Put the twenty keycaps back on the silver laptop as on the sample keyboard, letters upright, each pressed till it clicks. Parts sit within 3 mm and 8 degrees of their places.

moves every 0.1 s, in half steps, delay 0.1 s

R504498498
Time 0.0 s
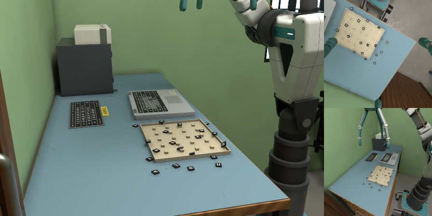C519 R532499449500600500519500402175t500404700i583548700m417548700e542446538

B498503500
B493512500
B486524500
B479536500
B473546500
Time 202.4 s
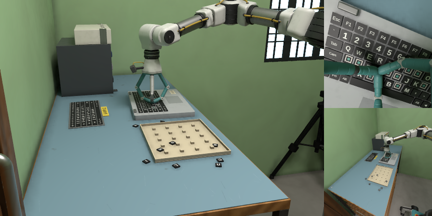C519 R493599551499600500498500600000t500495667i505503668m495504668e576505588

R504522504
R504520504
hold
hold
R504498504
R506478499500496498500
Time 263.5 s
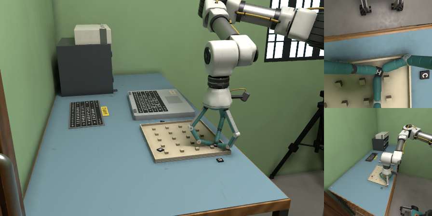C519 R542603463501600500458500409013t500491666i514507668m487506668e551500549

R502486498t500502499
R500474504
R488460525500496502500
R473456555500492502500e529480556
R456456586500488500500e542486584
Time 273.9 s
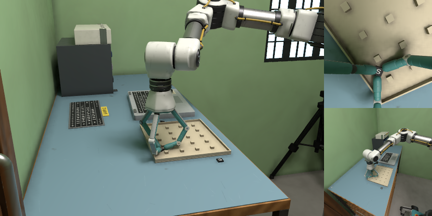C519 R501603456500600499568500426013t500491666i514507668m488506667e546505534

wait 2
R502488500
R500476502500504500500
R499462516500522500500
R499456536500548500500e511474531
R498456560500578500500e517468549
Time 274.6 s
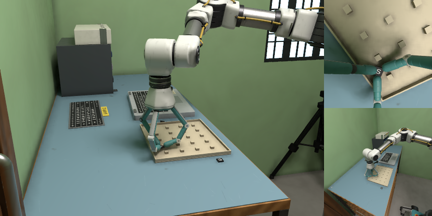C519 R501601457500600499565500424013t500491666i514507668m488506667e546504535

R497462579500600500500i494498497m505498498e522466560
R498476587500612500500
R496488589500616500500t500502499i493497497m506498497
R496496589502618498500e521492558
R496498589502618498500e521492556
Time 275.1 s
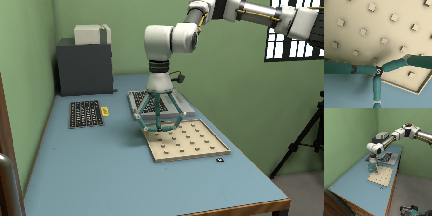C519 R500594473499600499501499400013t500491666i514507668m488505667e551497547

R494496587500618500500e523490552
R496496587500618500500e527492556
R496496589500618500500m507498497e529494556
R496498589500618500500e527498552
R496498589502618500500e529498550
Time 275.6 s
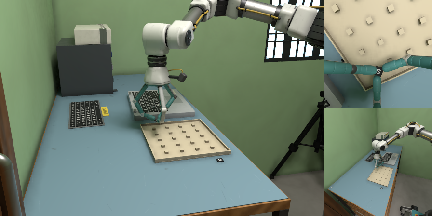C519 R498594492500600500423499436013t500491666i514507668m488505667e557495560

R496498589502616500500e529500548
R498498589500616500500
R496498589500616500500e529522554
R496498589500618500500
R496498589502618500500
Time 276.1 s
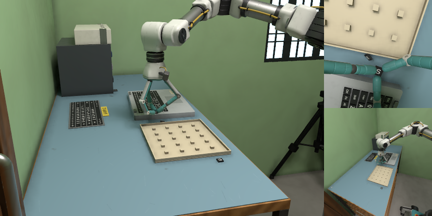C519 R497594512500600500402500518013t500491666i514507668m488505668e564495571

R496496589502618500500
R496496589502618500500e530524543
R496496589500618502500
R496500585500614502500
R499508570500594500500
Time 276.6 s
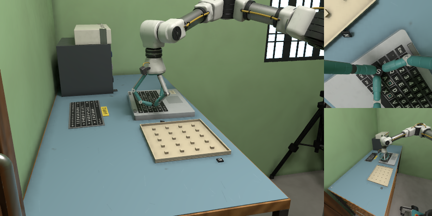C519 R496594532500600500451500587013t500491666i514507668m488505668e571500582

R499514552502570500500
R501514530502540500500
hold
hold
hold
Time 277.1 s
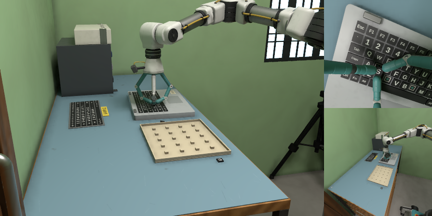C519 R495597543500600500498500600013t500491666i514507668m488505668e574503586

R502496498500500500500
hold
R502498498
R502504496498498500500
R499510494498496500500
R499512494
R500510496t500501500i495498498m505499498
